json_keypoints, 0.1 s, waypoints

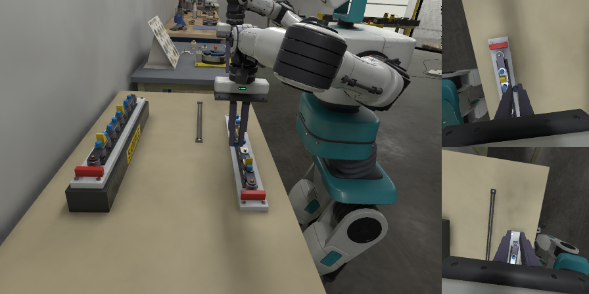R 365 -302 187, 0 0 -100, -100 -9 0, 22. L 343 165 110, 1 1 -100, 100 9 1, 14. Base. Camera 372 912 479, 1 -89 -46, -100 -4 5
{"right": {"points": [364.9, -301.5, 307.2, 385.8, -300.0, 187.2, 343.8, -303.6, 187.3]}, "left": {"points": [342.0, 163.7, 230.2, 359.9, 166.1, 110.4, 326.2, 163.1, 110.1]}, "base": [0.0, 0.0, 0.000]}

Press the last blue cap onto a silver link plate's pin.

{"right": {"points": [364.5, -302.3, 307.4, 385.7, -300.3, 187.4, 343.7, -303.9, 187.3]}, "left": {"points": [320.7, 118.8, 229.6, 330.7, 119.6, 109.6, 310.7, 117.6, 109.6]}}
